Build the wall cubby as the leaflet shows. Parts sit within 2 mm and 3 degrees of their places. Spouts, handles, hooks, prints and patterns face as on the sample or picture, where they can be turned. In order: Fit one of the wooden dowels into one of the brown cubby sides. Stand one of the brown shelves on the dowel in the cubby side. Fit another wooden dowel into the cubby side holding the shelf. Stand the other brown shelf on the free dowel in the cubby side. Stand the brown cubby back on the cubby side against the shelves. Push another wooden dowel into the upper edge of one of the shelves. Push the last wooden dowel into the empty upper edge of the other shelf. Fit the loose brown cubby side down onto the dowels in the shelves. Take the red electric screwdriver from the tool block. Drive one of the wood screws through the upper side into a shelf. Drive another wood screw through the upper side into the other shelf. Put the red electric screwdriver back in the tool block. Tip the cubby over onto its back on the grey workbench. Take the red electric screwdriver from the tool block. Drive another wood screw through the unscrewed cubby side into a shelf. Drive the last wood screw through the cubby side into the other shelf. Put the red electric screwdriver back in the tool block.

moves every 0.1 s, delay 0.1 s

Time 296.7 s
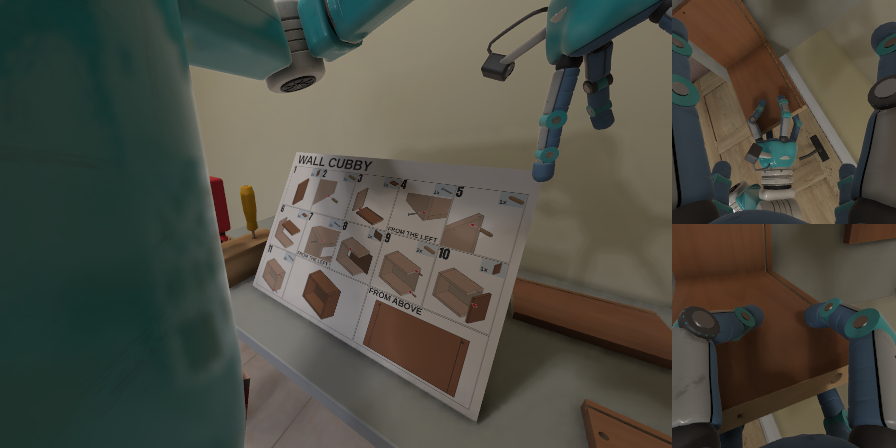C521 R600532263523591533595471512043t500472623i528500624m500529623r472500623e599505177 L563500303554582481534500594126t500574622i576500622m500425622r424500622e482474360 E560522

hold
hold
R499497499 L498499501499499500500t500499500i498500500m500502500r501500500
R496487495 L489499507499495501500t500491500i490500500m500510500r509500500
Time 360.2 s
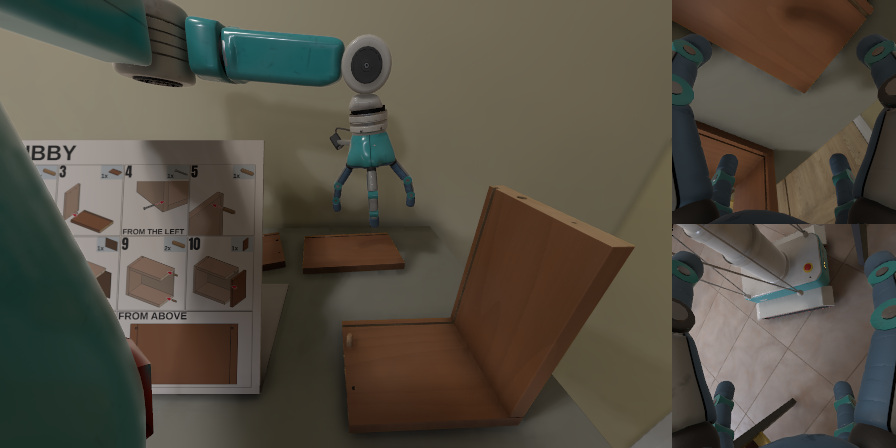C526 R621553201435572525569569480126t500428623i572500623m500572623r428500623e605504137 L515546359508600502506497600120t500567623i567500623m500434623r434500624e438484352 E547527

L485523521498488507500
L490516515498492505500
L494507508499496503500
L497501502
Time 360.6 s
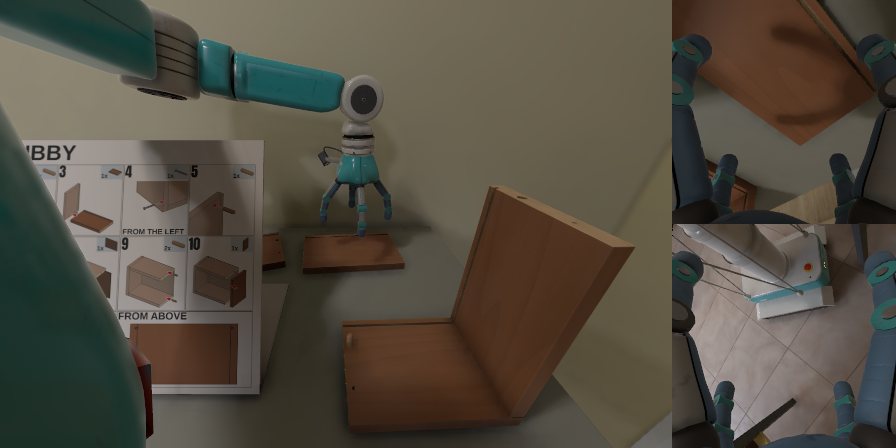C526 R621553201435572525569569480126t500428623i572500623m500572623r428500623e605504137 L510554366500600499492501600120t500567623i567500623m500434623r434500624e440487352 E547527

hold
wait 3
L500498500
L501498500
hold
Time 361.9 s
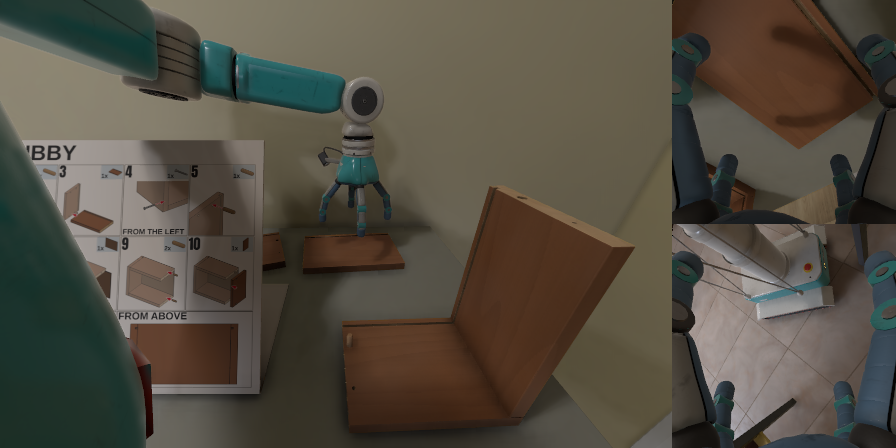C526 R621553201435572525569569480126t500428623i572500623m500572623r428500623e605504137 L510554366500600500493500600122t500568623i571500622m500432623r429500622e440487352 E547527

Lt500504500i520500489r479500488
Li514500491r487500491
hold
Li504500497
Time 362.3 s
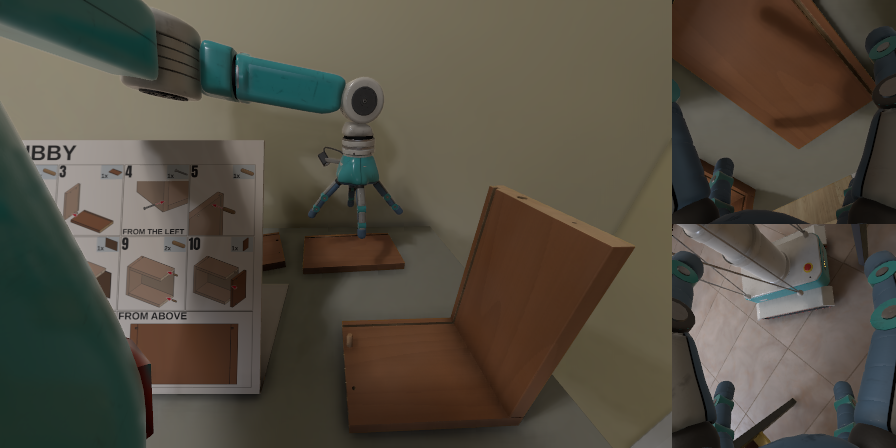C526 R621553201435572525569569480126t500428623i572500623m500572623r428500623e605504137 L510554366500600500493500600126t500573623i595500610m500427623r407500612e440487352 E547527

hold
Lt500510495i503500497m500490495r495500495
Li503500497
Li503500496r495500495
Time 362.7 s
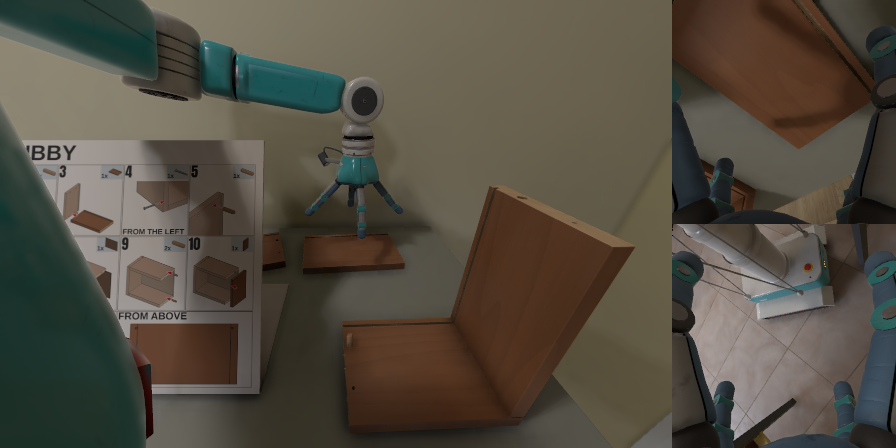C526 R621553201435572525569569480126t500428623i572500623m500572623r428500623e605504137 L510554366500600500493500600126t500577621i597500608m500423621r407500611e440487352 E547527

Li504500496r495500495
Lr495500495
Lr495500495
Li501500499r495500495
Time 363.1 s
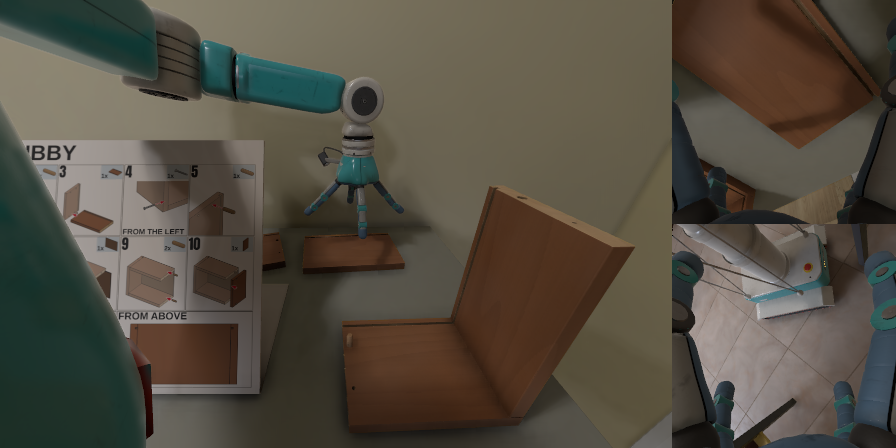C526 R621553201435572525569569480126t500428623i572500623m500572623r428500623e605504137 L510554366500600500493500600126t500583618i599500605m500418618r405500610e440487352 E547527

Lr495500495
Lr495500495
hold
hold
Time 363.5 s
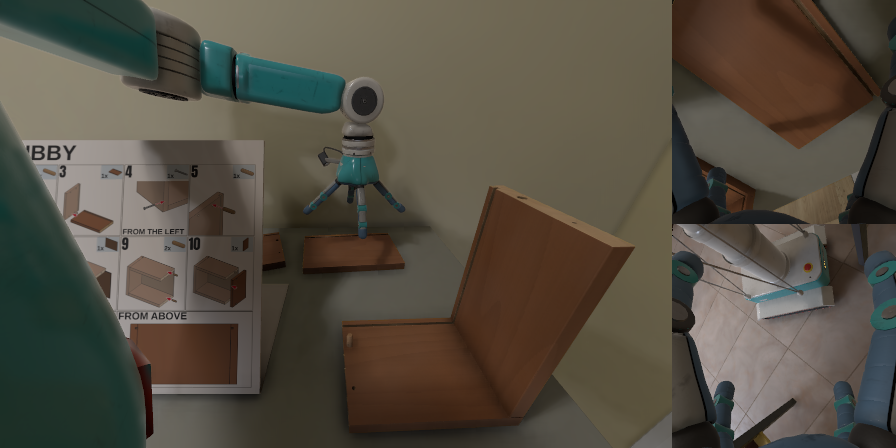C526 R621553201435572525569569480126t500428623i572500623m500572623r428500623e605504137 L510554366500600500493500600126t500583618i600500605m500417618r402500607e440487352 E547527

L496511499
L493523499501499500500
L493528499
L495526499e500510498
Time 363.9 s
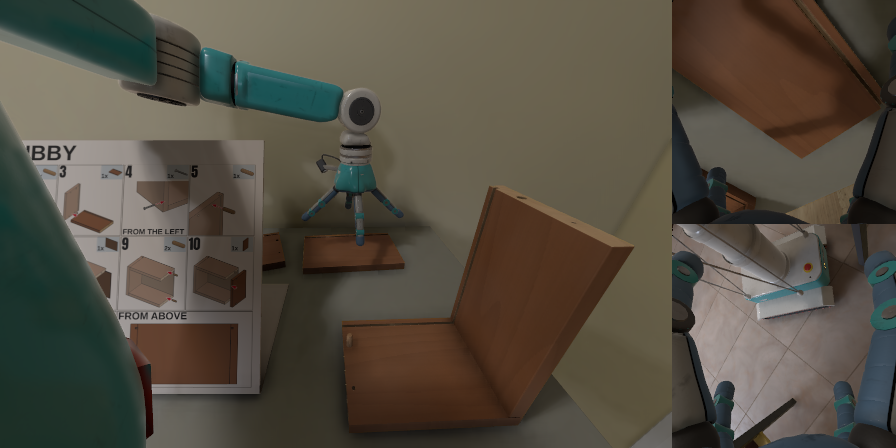C526 R621553201435572525569569480126t500428623i572500623m500572623r428500623e605504137 L508561366500600500492500600126t500583618i600500605m500417618r401500606e439491351 E547527

L497523499e502509498
L499519500e503509498
L499517499
L499516499
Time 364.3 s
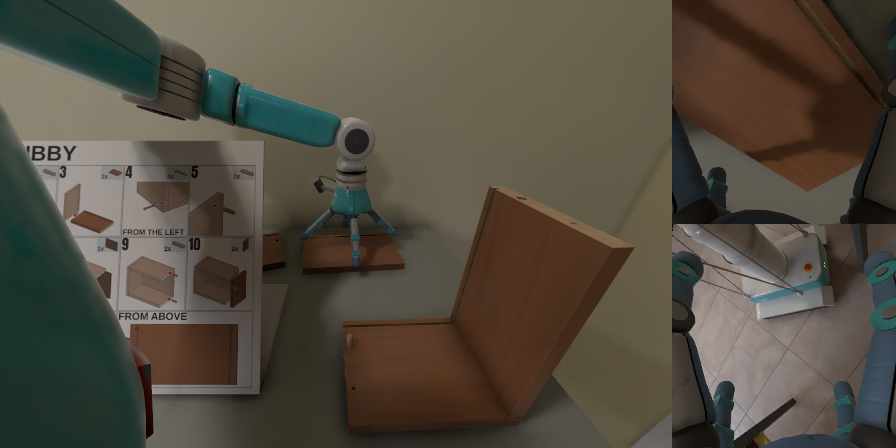C526 R621553201435572525569569480126t500428623i572500623m500572623r428500623e605504137 L507571366500600500492500600126t500583618i600500605m500417618r401500606e441495350 E547527

L500509500
hold
hold
hold
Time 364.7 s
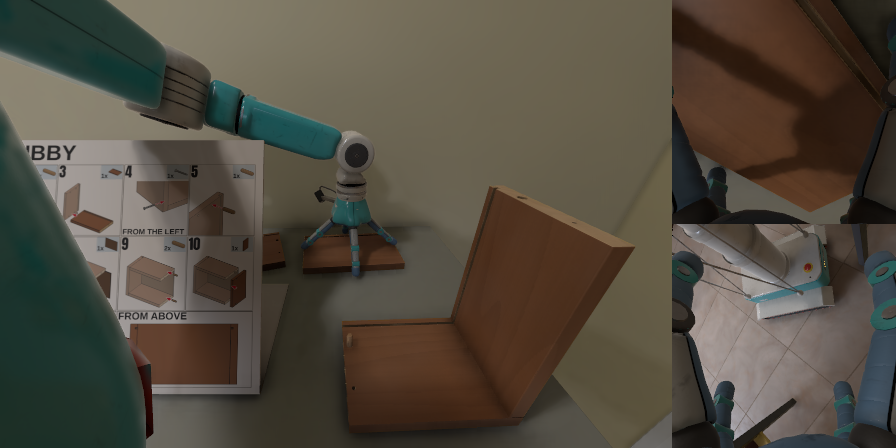C526 R621553201435572525569569480126t500428623i572500623m500572623r428500623e605504137 L507575366500600500492500600126t500583618i600500605m500417618r401500606e441496350 E547527

Lt500485505i496500504m500515505r503500503
hold
Lt500487504i497500503m500513504
Lt500493501m500508501
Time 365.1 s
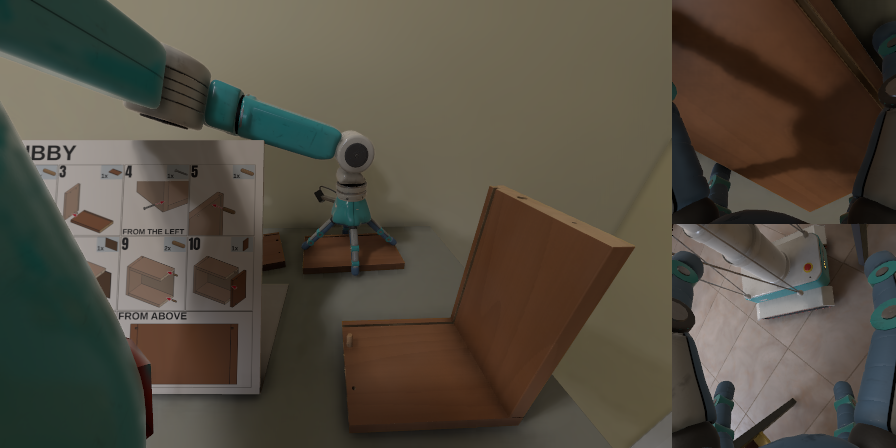C526 R621553201435572525569569480126t500428623i572500623m500572623r428500623e605504137 L507575366500600500492499600126t500570622i597500608m500429622r403500608e441496350 E547527

Lt500493503i499500501m500512504
Lt500480505i497500502m500531505r503500502
Lt500467504i495500505m500550501r505500504
Lt500463502i495500504m500555498r507500506
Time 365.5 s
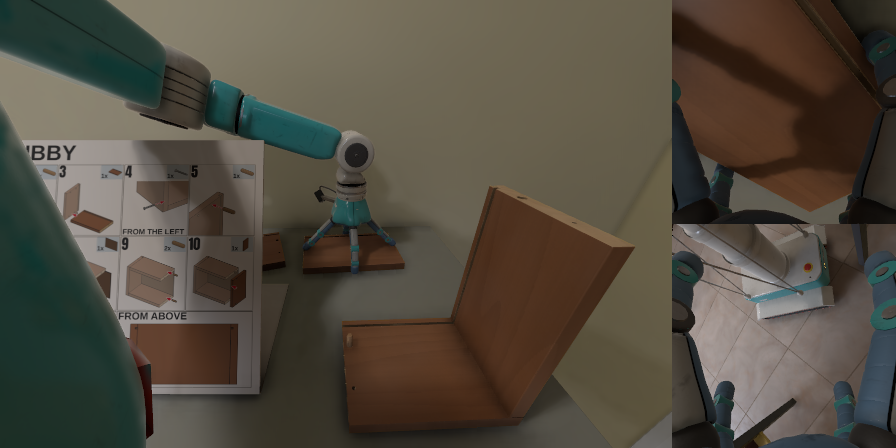C526 R621553201435572525569569481126t500428623i572500623m500572623r428500623e605504137 L507574366500600501492499600124t500569623i594500610m500431623r407500611e441496350 E547527

Lt500463501i495500504m500554497r506500505
Li495500504r506500505
Li495500504r507500505
Li495500504
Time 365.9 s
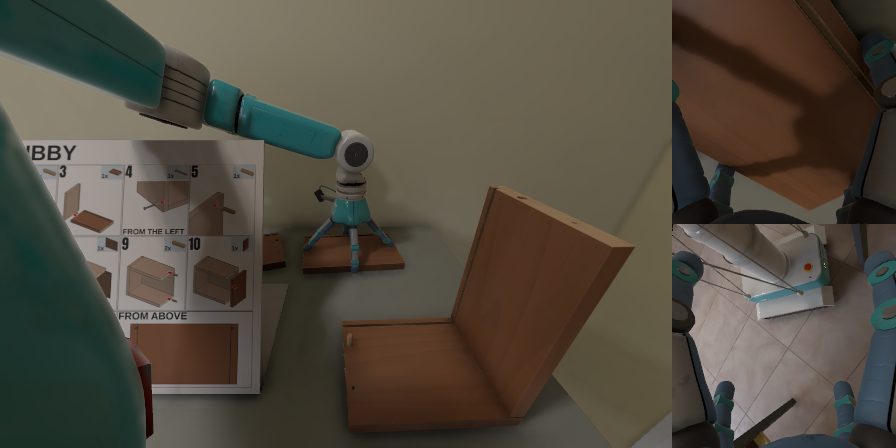C526 R621553201435572525569569480126t500428623i572500623m500572623r428500623e605504137 L507574366500600501492499600124t500568623i593500611m500431623r408500612e441496350 E547527

hold
R496494504501501500500t500509500i491500500m500491500r509500500 L499493499r505500504
R489485511503502499500t500513500i488500500m500487500r512500500 L499481499
R481476518505503498500t500512500i489500500m500488500r512500500 L501468499500499500500
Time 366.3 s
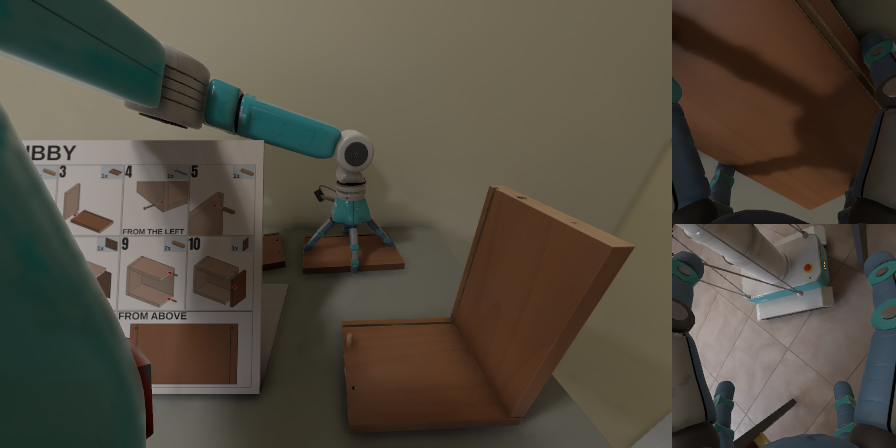C526 R620552202436572527569570480121t500433623i567500624m500567623r433500624e605503136 L507573366500600500492500600123t500568623i593500612m500431623r408500613e440495350 E547527

R475469523507505497500t500508500i489500500m500489500r511500500 L503459497500498499500i495500504r507500505
R472465526508506497500t500506500i489500500m500489500r511500500 L506455493498494499500
R472464528508505497500t500505500i489500500m500488500r511500500 L510452487496488499500
R472465529508505497500t500505500i489500500m500489500r511500500 L513451483495484499500
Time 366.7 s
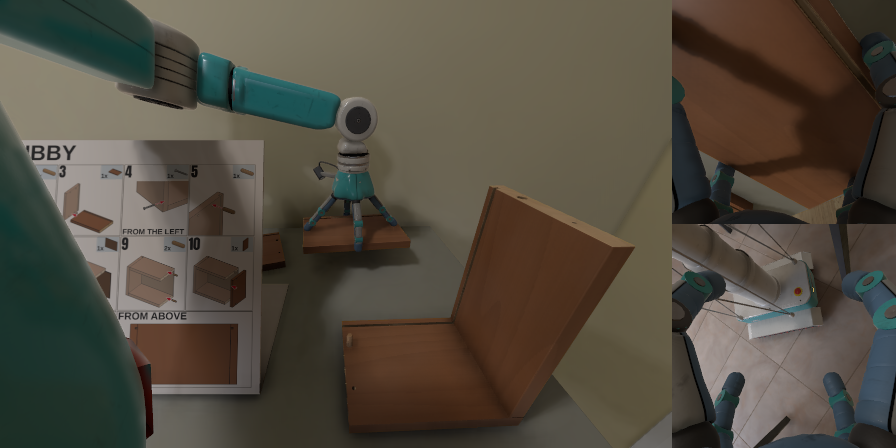C526 R609539213441571538571568482095t500444623i554500624m500553623r447500623e603500131 L509556364501600498485502599123t500568623i593500612m500432623r409500613e439487352 E547527

R471465529508506498500t500506500i489500500m500488500r511500500 L514451483495483500500i494500505
R470465528508506498500t500507500i489500500m500488500r512500500 L514450483495483500500e507480502
R470466529508506497500t500508500i488500500m500488500r512500500 L514450482495484499500i493500505r505500504e508480502
R470467530509506497500t500509500i489500500m500495500r507500500 L513450482495484499500e507482501
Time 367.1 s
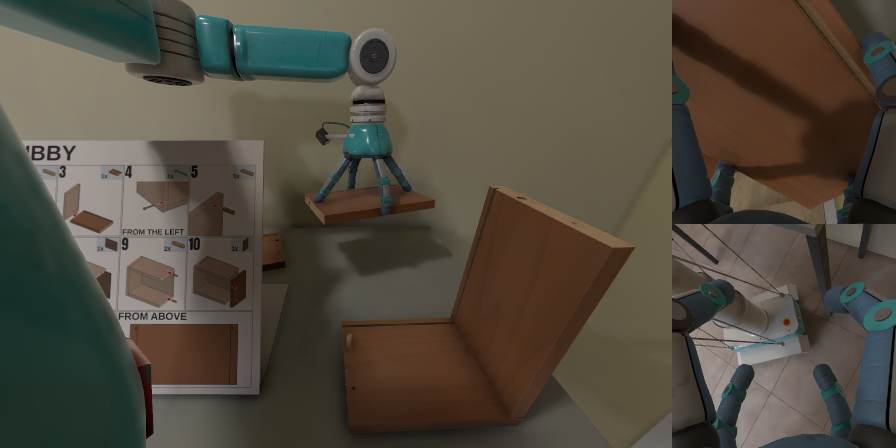C526 R597525226448569551573567484074t500452623i541500624m500540623r460500623e604498131 L515536356502600492460509591123t500568623i592500613m500432623r409500613e442479353 E547527

R470468530509505497500t500509500i495500500m500495500r506500500 L513452482495483499500e509483501
R469468530508505497500t500512500i496500500m500496500r504500500 L514450483495483499500
R468470530508506497500t500503499i493500498m500493498r507500498 L513452482495484499500
R468468531509506497500t500512497i479500493m500479493r521500493 L514449482495484499500
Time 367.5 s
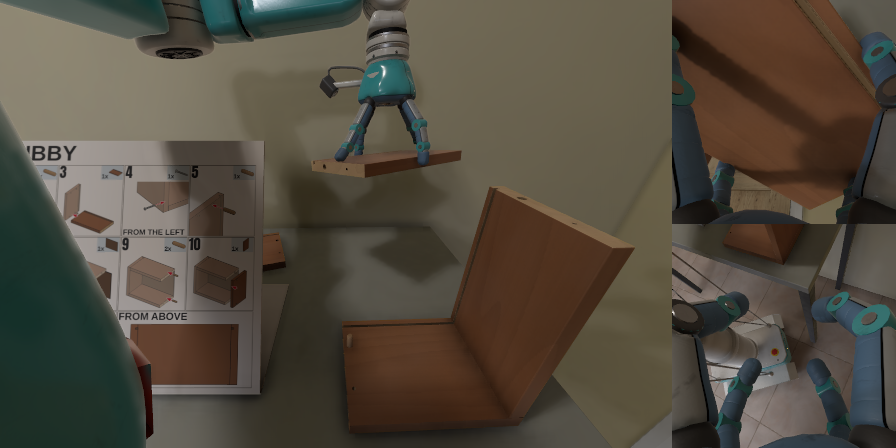C526 R584511240456564562575565486056t500464623i534500624m500534623r467500623e609496139 L521514349506599486439515578123t500568623i590500614m500432623r409500613e447471353 E547527

R467470531509506497500t500502500i498500500m500498500r502500500 L513451482495484499500
R467470531509506497500t500510498i490500497m500490497r510500497 L514451482495483499500
R467471531509506498500t500499502i510500503m500510503r490500503 L514451482494483499500
R468473531508506498500 L512453483495484499500e513479496
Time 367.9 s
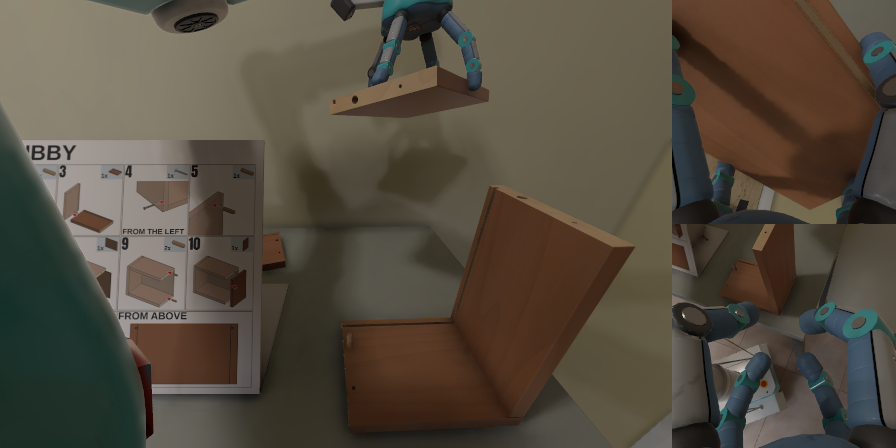C526 R568497256466556575577563488038t500471622i523500621m500523621r477500621e615495156 L528491340512597480420522556123t500568623i590500614m500432623r409500613e453463352 E547527

R469475529508506497500 L511456484496486499500e512478495
R470477527507505497500i505500501e496520567 L510461486496487499500e512481495
R473479525507505498500e483538573 L507471489497490500500e509487496
R476481524507505498500e477532567 L505479493498494500500e506490497
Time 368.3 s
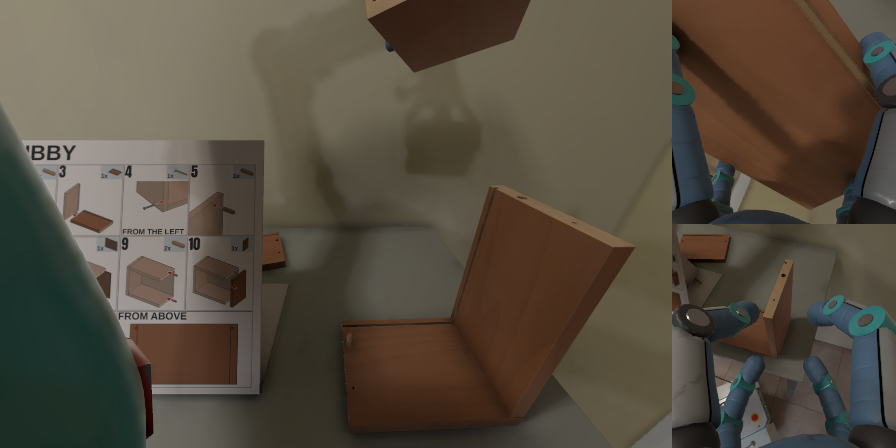C526 R556487269474549583578561489050t500468623i532500623m500532623r469500623e613502184 L533476334517596477411525538123t500568623i590500614m500432623r409500613e458455350 E547527

R474482524507505497500e474520564 L503485495498496499500
R469480527507506497500e466514568 L501490496499498499500
R465478532508506497500e457512568 L499496498
R463478534509506496500e449510562
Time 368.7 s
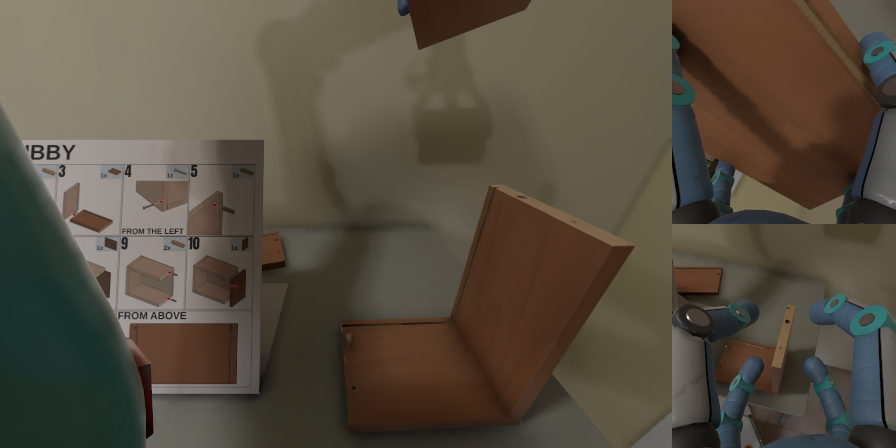C526 R544479281483540590580559489050t500468623i532500623m500532623r468500623e599509213 L534472333518595477410526534123t500568623i590500614m500432623r409500613e460453349 E547527

R463480533510507496500e444510553
R464480532510507496500e443509544
R467482529509506497500e447507533
R474486523507505497500e458505521
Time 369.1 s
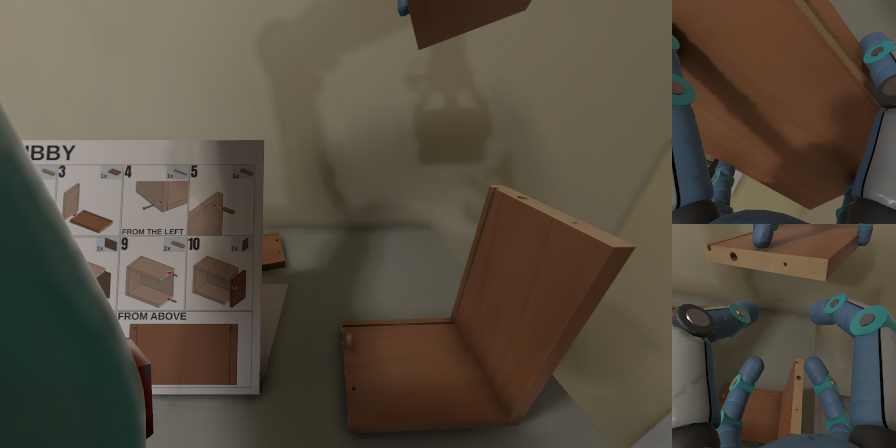C526 R530471296494528596582556489050t500468623i532500623m500532623r468500623e575512232 L534472333518595477410526535123t500568623i590500614m500432623r409500613e460453349 E547527

R483489515505503498500e471503512
R492494506
hold
hold
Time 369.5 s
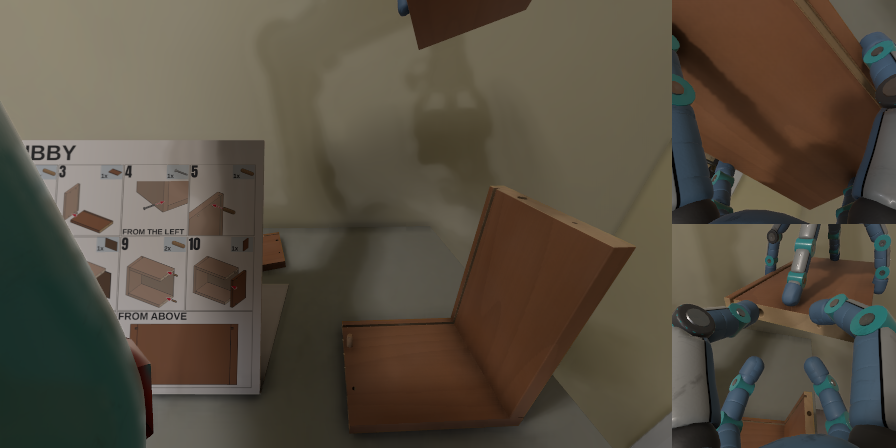C526 R526468300497524597583555489050t500468623i532500623m500532623r468500623e568513236 L534472333518595477410526535123t500568623i590500614m500432623r409500613e460453349 E547527

hold
hold
hold
hold
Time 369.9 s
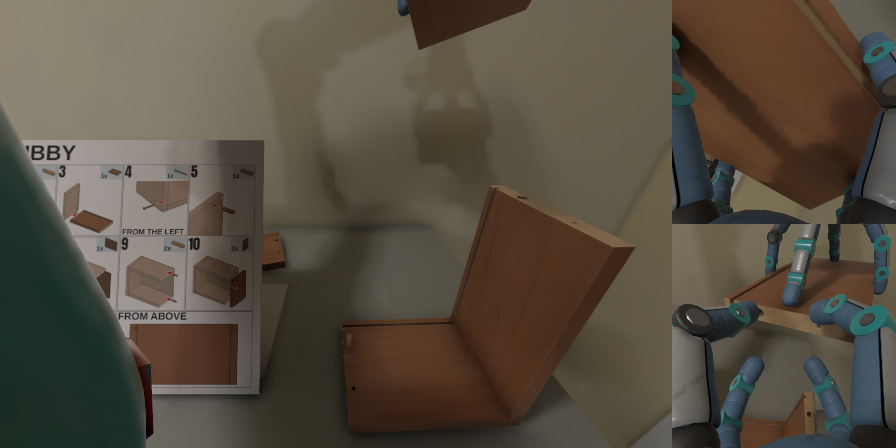C526 R526468300497524597583555489050t500468623i532500623m500532623r468500623e568513236 L534472333518595477410526535123t500568623i590500614m500432623r409500613e460453349 E547527

L498497499
hold
hold
hold
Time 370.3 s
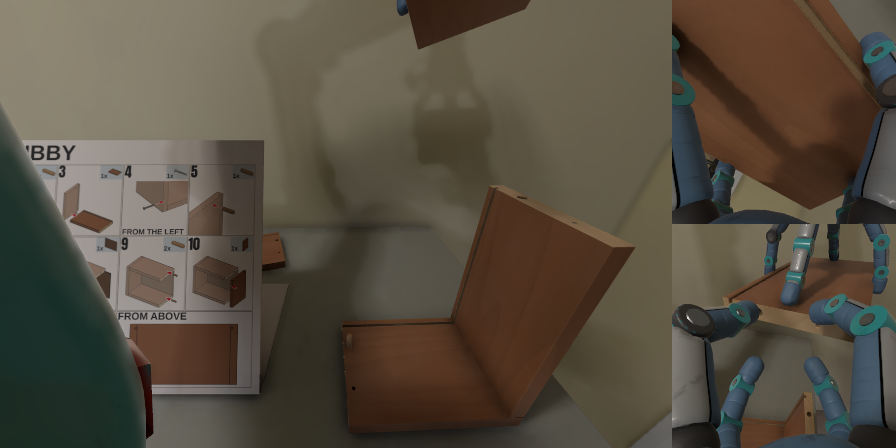C526 R526468300497524597582555489050t500468623i532500623m500532623r468500623e568513236 L534472333518595477410526535123t500568623i590500614m500432623r409500613e459453349 E547527

R500500509
R501502519500500499500
R500503523
R499503522501500499500
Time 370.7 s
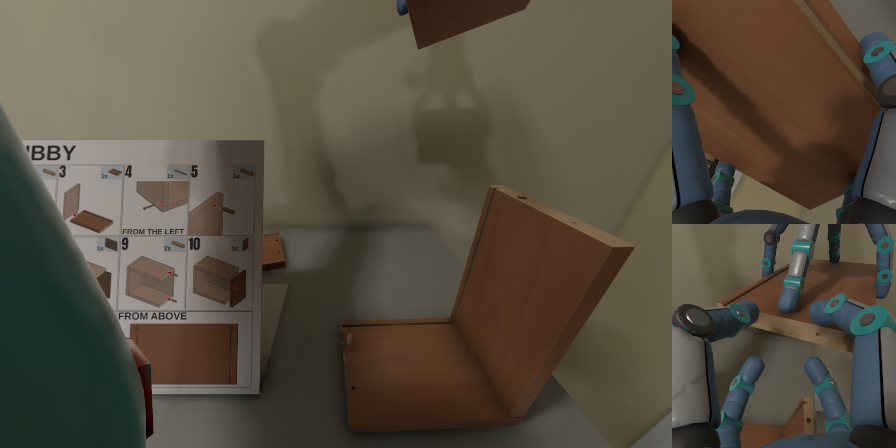C526 R526469306497524597583555489050t500468623i532500623m500532623r468500623e568513236 L534472333518595477410526535123t500568623i590500614m500432623r409500613e459453349 E547527

R499503520
R499503518e500496502
R498503516e505492502
R499503515e505493502
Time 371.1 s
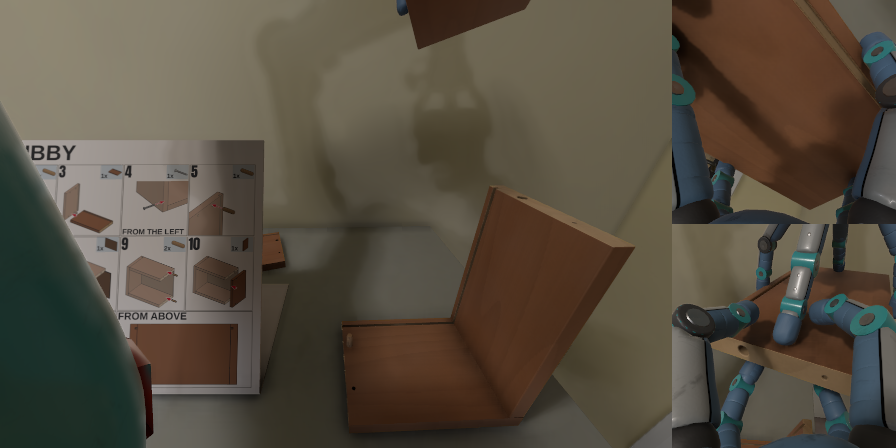C526 R526471315497524597583555489050t500468623i532500623m500532623r468500623e568511237 L534472333518595477410526535123t500568623i590500614m500432623r409500613e459453349 E547527

R499502508
R499499502 L499498499
hold
hold
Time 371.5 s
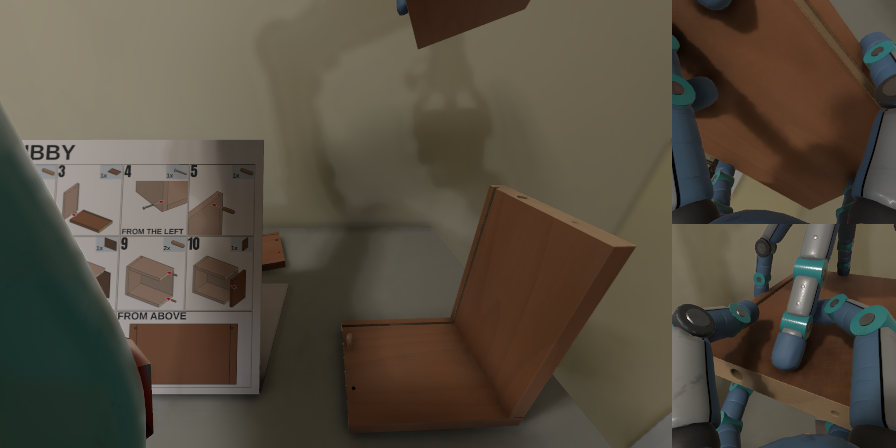C526 R526472318497524597583555489050t500468623i532500623m500532623r468500623e568510237 L534472333518595477410526535123t500568623i590500614m500432623r409500613e459453349 E547527

Rt500505500i496500500m500496500r504500500
Rt500506500i495500500m500495500r505500500
Rt500506500i495500500
Rt500506500i495500500m500495500r505500500
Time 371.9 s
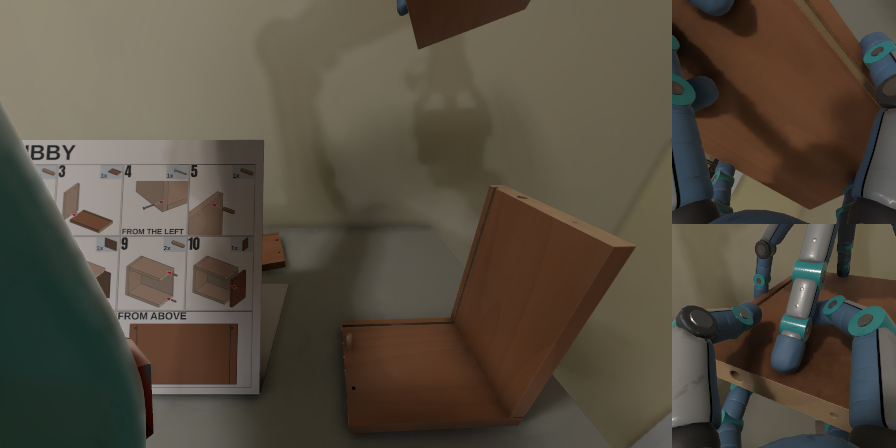C526 R526472318497524597583555489042t500473624i529500623m500529623r472500623e568510237 L534472333518595477410526535123t500568623i590500614m500432623r409500613e459453349 E547527

Rt500506500i495500500m500495500r505500500
R499499499t500506500i495500500m500495500r505500500
Rt500506500i495500500m500495500r505500500
Rt500506500i495500500m500495500r505500500
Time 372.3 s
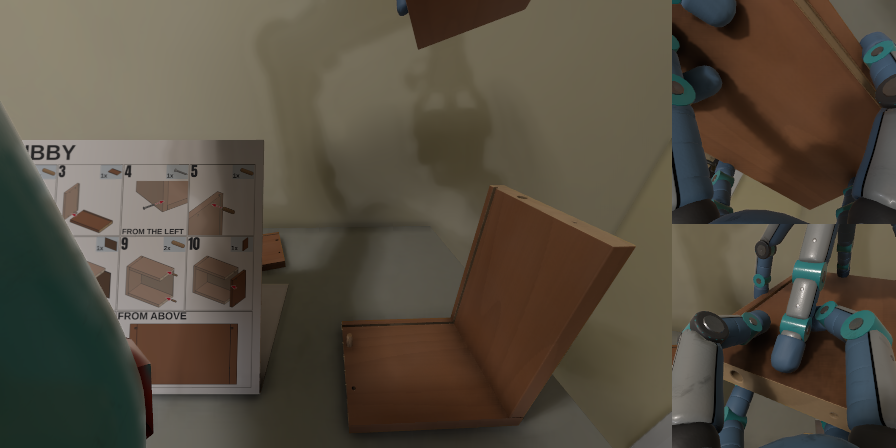C526 R526472318497524597583555489029t500480624i523500623m500523623r477500623e568510237 L534472333518595477410526535123t500568623i590500614m500432623r409500613e459453349 E547527

Rt500506500i495500500m500495500r505500500
Rt500500499i494500500m500495500r505500500
Ri494500500m500499500r500500499
Ri494500500
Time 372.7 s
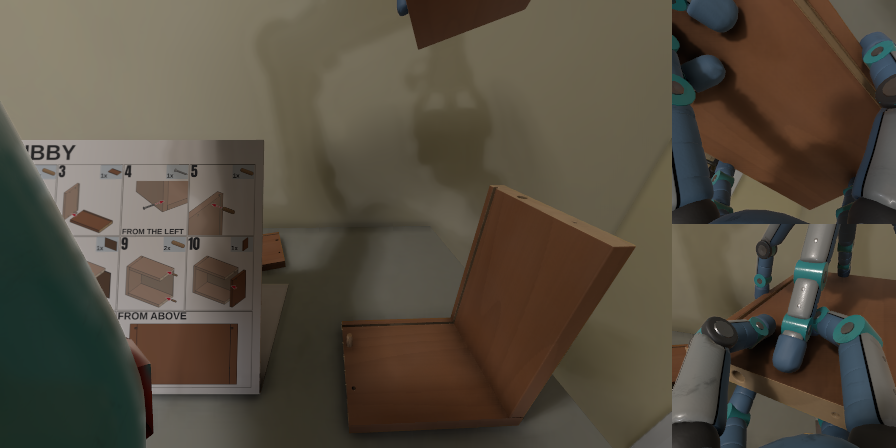C526 R526472318497524597583555489025t500481624i518500624m500520624r480500624e568510237 L534472333518595477410526535123t500568623i590500614m500432623r409500613e459453349 E547527

Rt500514494i486500492m500485492r516500492
Rt500524487i472500480m500470481r530500482
Rt500524487i470500478m500469480r532500481
Rt500520489i473500482m500472483r529500483
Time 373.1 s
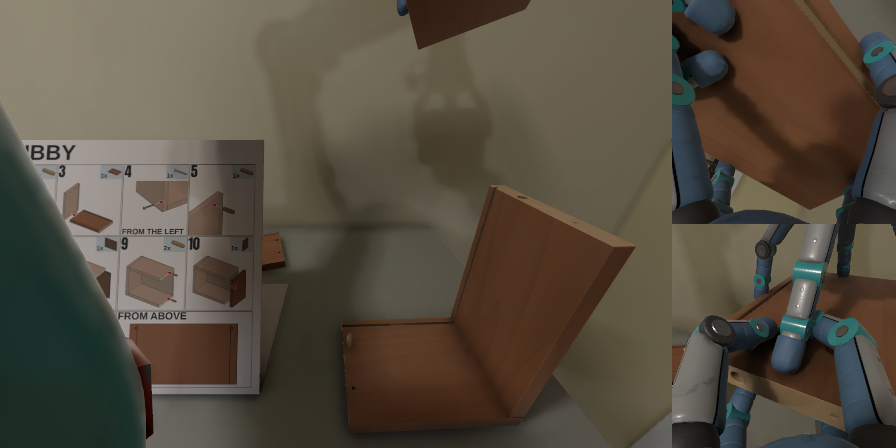C526 R526472318497524597583555489019t500485622i515500623m500518622r482500622e568510237 L534472333518596477410526535123t500568623i590500614m500432623r409500613e459453349 E547527

Rt500520488i473500481m500471482r529500482
Rt500521487i472500480m500471481r530500481
Rm500470480r530500480
Rt500522486i471500479m500469479r531500479 Lt500486504i505500496m500529504r495500495
Ri470500478r532500478 Lt500512496i509500492m500487495r491500491
Rt500524484i468500476m500467476r534500476 Lt500513495i510500490m500484493r488500488
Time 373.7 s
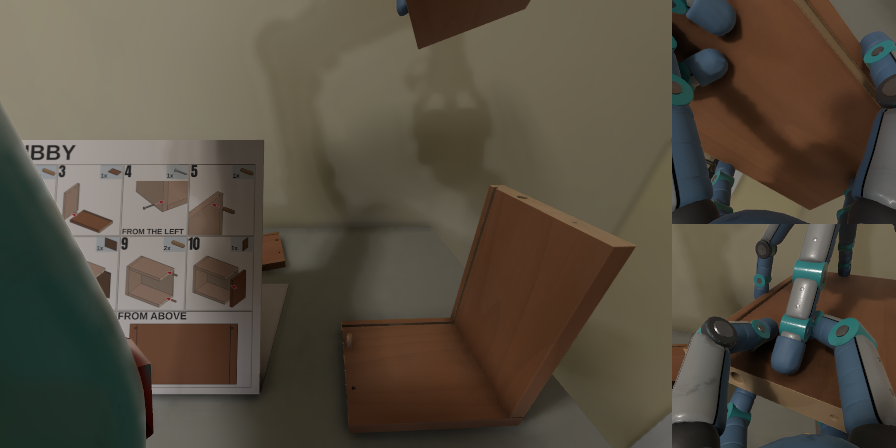C526 R526472318497524597583555489019t500485622i515500623m500518622r482500622e568510237 L534472333518596477410526535126t500573622i594500610m500429623r404500608e459453349 E547527

Rt500526482i466500472m500464473r536500472 Lt500515492i509500491m500484492r492500493
Rt500527481m500463472r537501471 L499499499t500511493i505500496m500487493r498500498
Lt500505497i502500498m500495498r502500503
Ri466501472m500464472r537501471 Lt500500501m500500501r503500503
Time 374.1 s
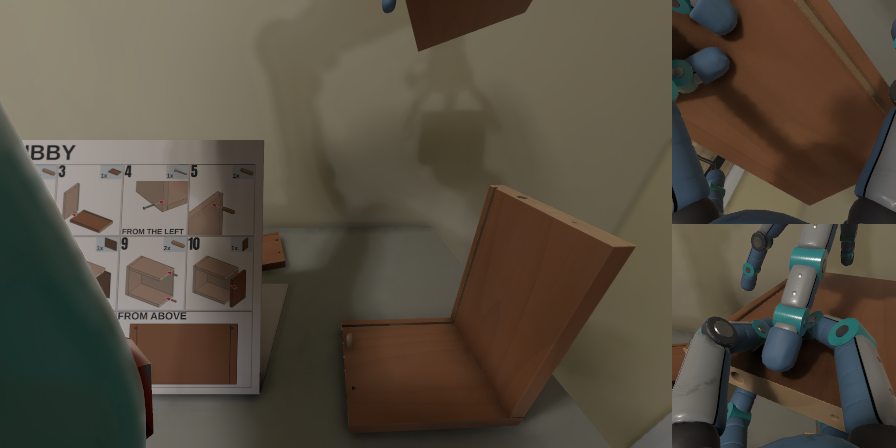C526 R526472318497524597583555489019t500485622i515500622m500518623r482500622e568510237 L534472333518595477410526535126t500586615i599500606m500414615r399500604e459453349 E547527

Lt500497502
Lt500497502m500503502r501500500
Lr497500497
hold
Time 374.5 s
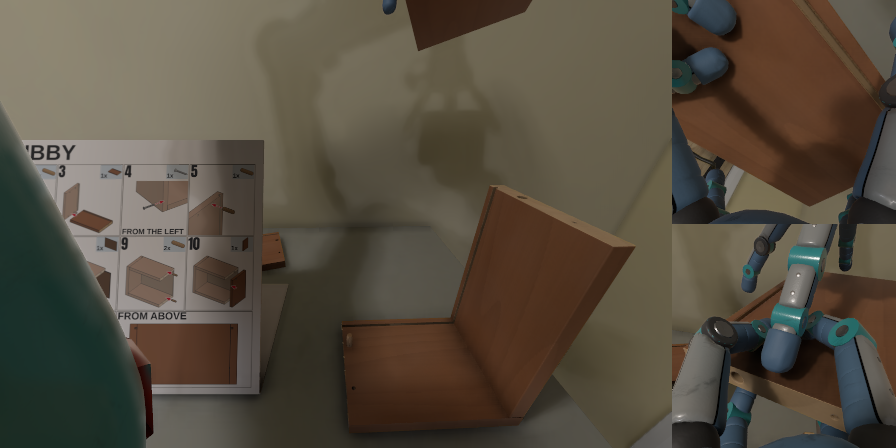C526 R526472318497524597583555489019t500485622i515500622m500518622r482500622e568510237 L534472333518595477410526535126t500583617i599500606m500416617r403500607e459453349 E547527

hold
L497487501r499500498
Ri466501473m501464472r537501471 L494475504
L491468507500499499500r502500501e495479495
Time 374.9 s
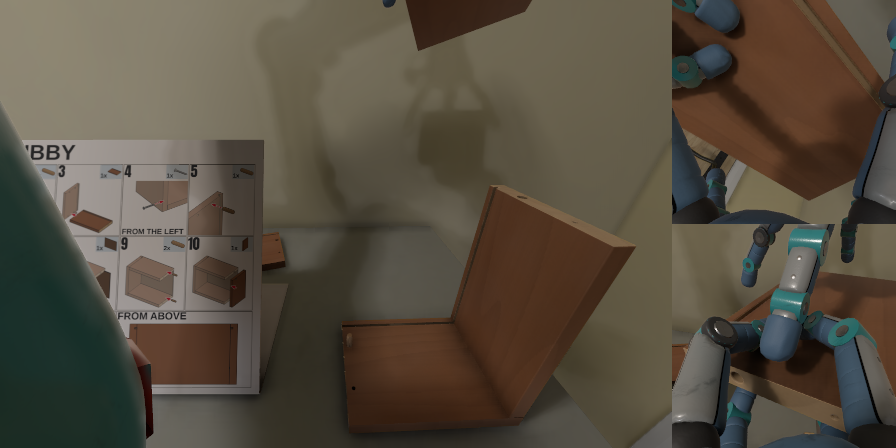C526 R526472318497524597583555489019t500485622i515500623m500518622r482500622e568510237 L533467334518595477410526535126t500583618i599500606m500417617r402500606e460451348 E547527

Ri466501473m501464472r537501471 L487472508500498498500e487480496
Ri466501473m501464472r537501471 L475492509501494493500e463496503
Ri466501473m501464472r537501471 L465516510502491489500
Ri466502473m501464472r537501470 L459528510502489486500
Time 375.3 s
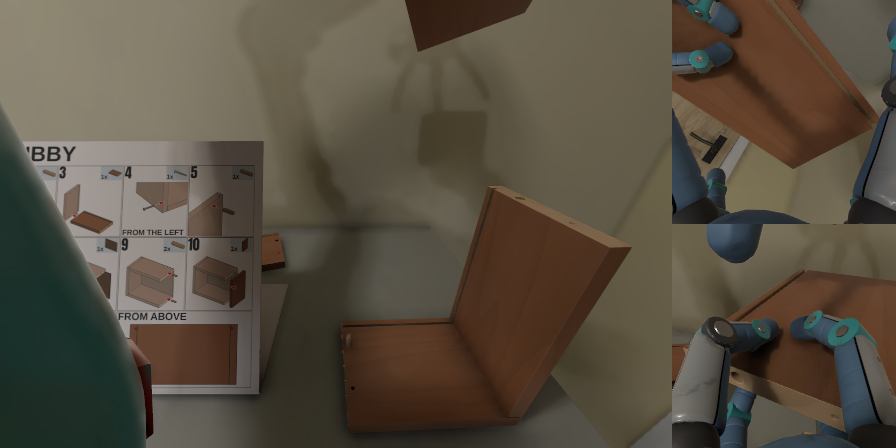C526 R526473318497524597583555489019t500485622i515500623m500518622r482500622e568510237 L523465338529594480410534528126t500583618i599500606m500417617r405500608e444449349 E547527

Ri466502473m501464472r537502470 L459529508502488486500
Ri466502473m501464472r537502470 L460529507502489487500
Ri466502473m501464472r537502470 L462527507502490488500
Ri466502473m501464472r537502470 L469522506502492490500
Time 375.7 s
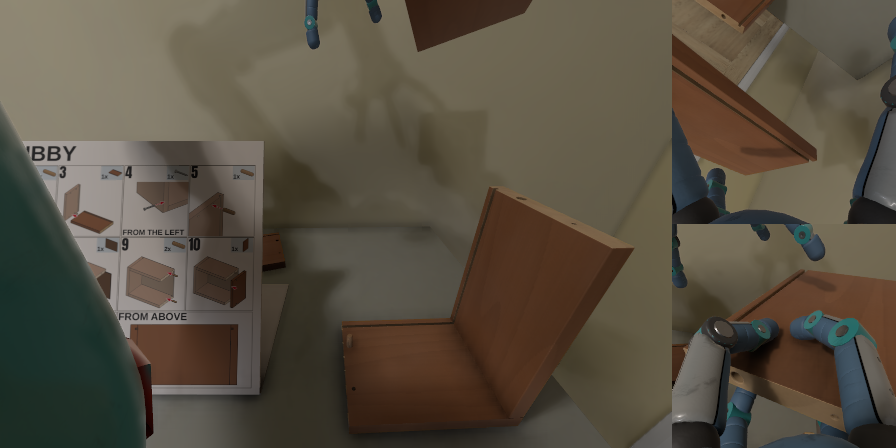C526 R526472318497524597583555489019t500485622i515500623m500518622r482500622e568510237 L507478342550586489415551514126t500583618i599500606m500417617r405500608e411453342 E547527

Ri466502473m501464472r537502470 L478515504502494492500
Ri466502473m501464472r537502470 L489507502
Ri466502473m501464472r537502470 L496502500500499499500
Ri466502474m501464472r537502470
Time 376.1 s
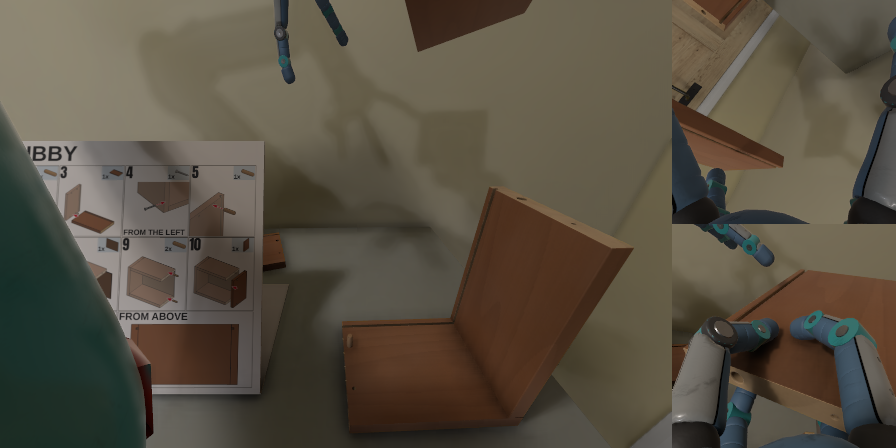C526 R526472318497524597583555489019t500485622i515500623m500518622r482500622e568510237 L501483344557582494418557510126t500583618i599500606m500417617r405500609e401450334 E547527

Ri466502474m501464472r537502470
Ri466502474m501464472r537502470
Ri466502474m501464472r537502470 B498500495
Ri467502474m501464472r537502470 B495500486
Ri467503474m501464472r537502470 L499498499 B491500474
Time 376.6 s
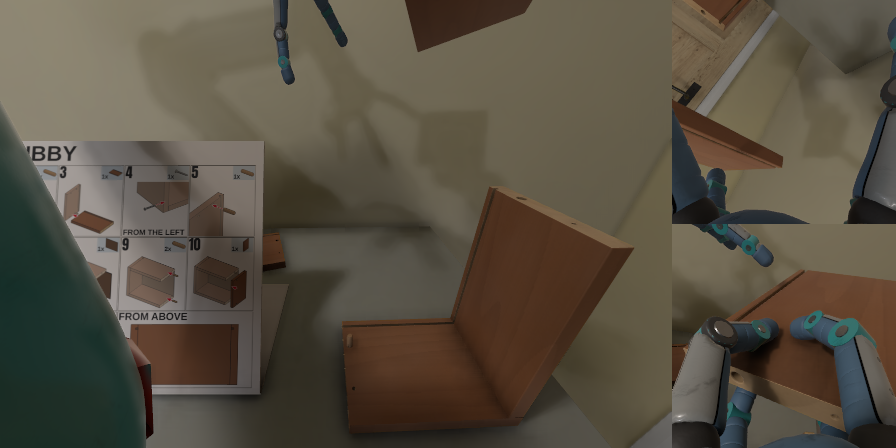C526 R526473318497524597583555489019t500485622i515500623m500518623r482500622e568510236 L501483344556582493418557510126t500583618i599500606m500417617r405500609e401450334 E547527

Ri467503474m501464472r537502470 L499498498 B487500463
R499497497i467503474m501464472r537502470 B484499454
Ri467503474m501464472r537502470 L500498499 B481498445
R501499500i467503474m501464472r537503470 L501499500 B478497434
